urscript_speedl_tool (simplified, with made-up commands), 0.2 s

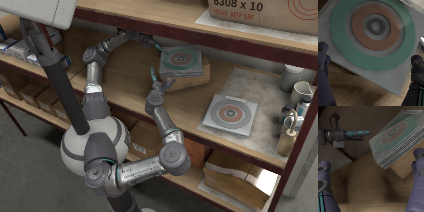R -58 661 843, 19 5 98, 78 61 -18, 83, tips 0 -50 96, 8 49 97, -8 49 97. L -57 680 1067, 69 71 14, 34 -15 -93, 83, tips 0 50 96, 8 -49 97, -8 -49 97. Camera 2033, -8 70 71, 99 11 0

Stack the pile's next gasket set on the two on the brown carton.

halt
